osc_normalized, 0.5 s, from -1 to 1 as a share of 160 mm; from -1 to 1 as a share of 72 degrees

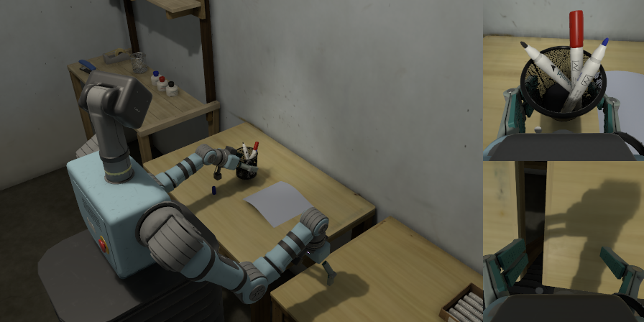R 469 -207 52, 13 7 -99, 10 -99 -6, 120. L 618 326 84, 81 7 -58, 9 -100 0, 86. Camera -245 -869 1139, 47 67 -58, 80 -59 -3

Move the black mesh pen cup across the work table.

[0.184, 0.054, 0.012, 0.110, -0.215, 0.163, -1.00, -0.123, -0.692, 0.075, -0.002, -0.002, -0.279, -0.29]
